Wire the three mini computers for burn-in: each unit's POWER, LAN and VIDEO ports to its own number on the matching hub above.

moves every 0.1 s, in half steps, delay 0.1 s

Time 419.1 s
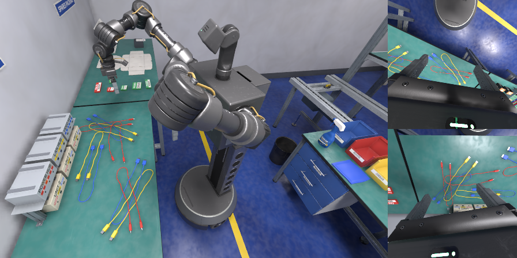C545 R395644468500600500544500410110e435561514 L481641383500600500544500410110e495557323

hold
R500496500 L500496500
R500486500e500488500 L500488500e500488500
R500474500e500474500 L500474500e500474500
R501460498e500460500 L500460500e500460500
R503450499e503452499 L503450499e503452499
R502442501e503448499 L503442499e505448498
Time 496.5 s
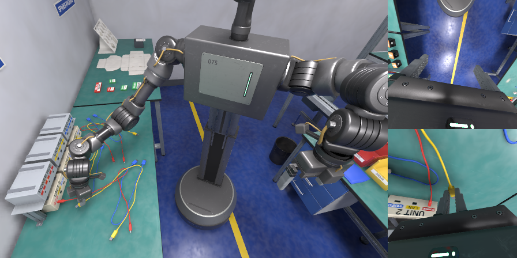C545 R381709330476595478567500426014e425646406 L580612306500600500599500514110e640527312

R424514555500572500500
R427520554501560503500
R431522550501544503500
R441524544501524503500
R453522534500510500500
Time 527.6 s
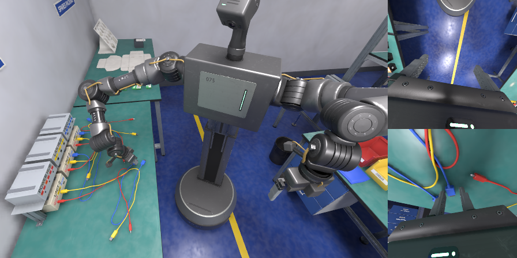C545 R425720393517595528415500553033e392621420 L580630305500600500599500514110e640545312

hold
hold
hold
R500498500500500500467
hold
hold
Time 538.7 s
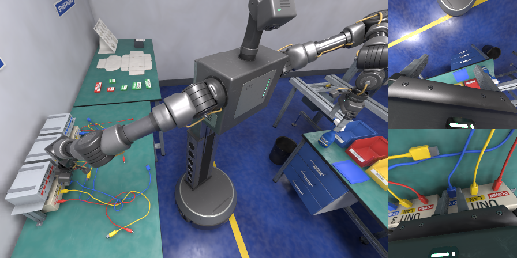C545 R349716358464593492521500402019e424622341 L668630393500600500538500593110e692545447

R472500492
hold
R491500495499498502500
R501500498
R503500499499500502500
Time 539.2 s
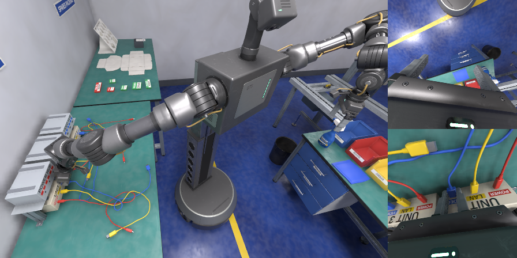C545 R348716357464593492521500402019e423623342 L668630393500600500538500593110e692545447

hold
hold
hold
hold
R503500499501500498517
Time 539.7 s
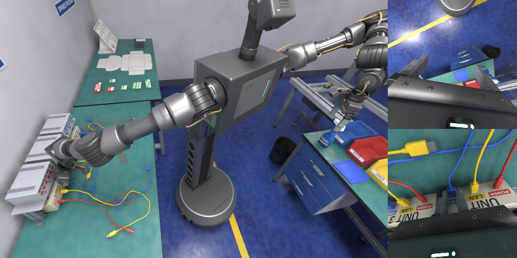C545 R348716357463592492521500402019e424622341 L668630393500600500538500593110e692545447

hold
hold
R502498501
R502492501
R505480503
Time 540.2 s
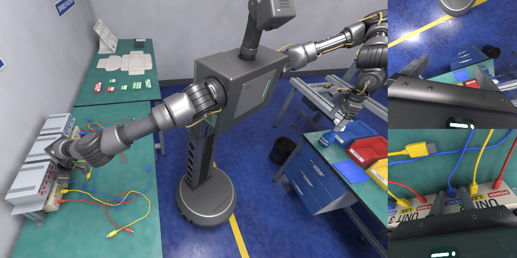C545 R349716357463593492521500402036e424622340 L668630393500600500538500593110e692545447

R521466507
R548456511
R570452514
R577454517
R562466514
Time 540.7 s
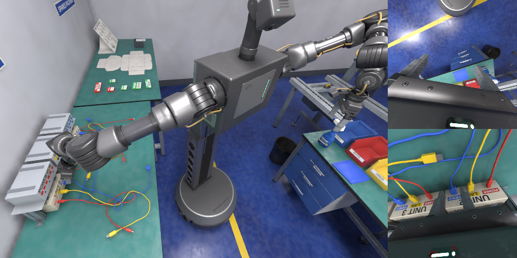C545 R356708359463593492522500402036e425614331 L668630393501600500538500593110e692545447

R532482508
hold
R499502502
hold
hold
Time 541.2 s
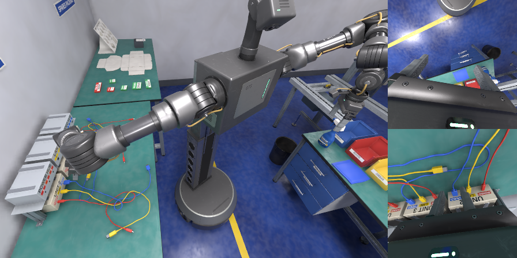C545 R364704361463593492522500402036e426609326 L668630393500600500538500593110e692545447

hold
B500500498
B500500492
B500500482
B500500471
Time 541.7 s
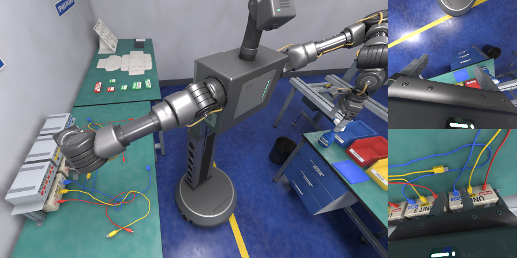C545 R364704362463593492521500402036e426609327 L668630392500600500538500592110e692545446

R499500502 L499500497 B500500462
B500500454
R498500504 L498500499 B500500446
B500500439
B500500432
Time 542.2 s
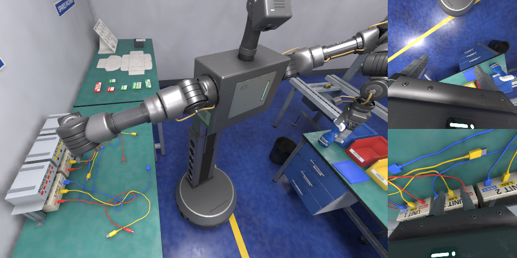C545 R357704390462593498506500400036e413609346 L661630375500600500551500586110e694545425

L498498499 B500500428
B500500423
R501500503 B500500419
L500500500 B500500417
B500500416
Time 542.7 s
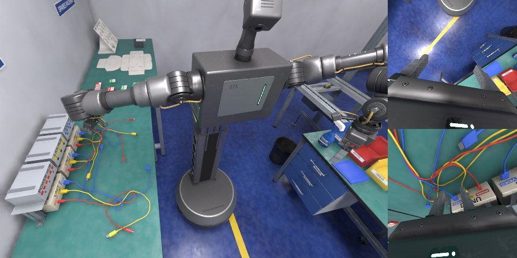C545 R354704443463593508479500402036e396610386 L643630346500600500573500569110e688545386

B500500417
B500500419
B500500419
B500500424
B500500429
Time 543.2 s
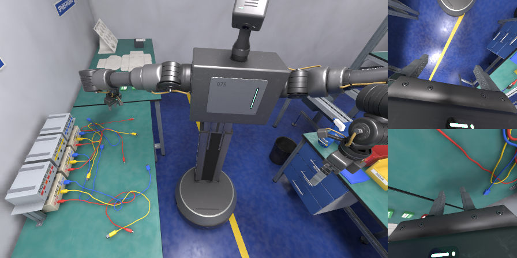C545 R368704500467593518451500413036e391610433 L615630321500600500590500544110e669545345

B500500433
B500500441
R499500497 B500500448
L503500499 B500500457
B500500466
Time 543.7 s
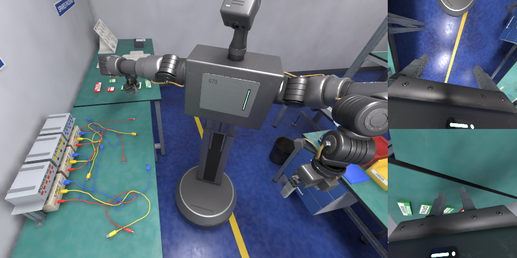C545 R390704540472593525432500427036e397610469 L589630309500600500598500522110e648545319

B500500475
R499498497 L502500501 B500500485
L504500502
hold
hold
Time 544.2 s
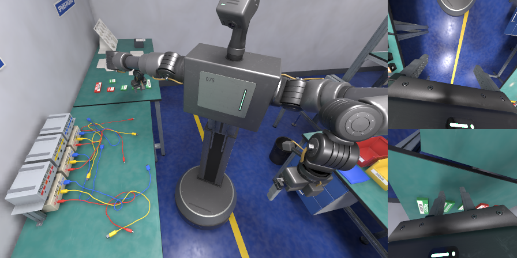C545 R400704552474593528426500432036e401609481 L580630306500600500599500514110e639545312

hold
hold
R501500498500504500500
R511502492500520500500
R519502481498538499500
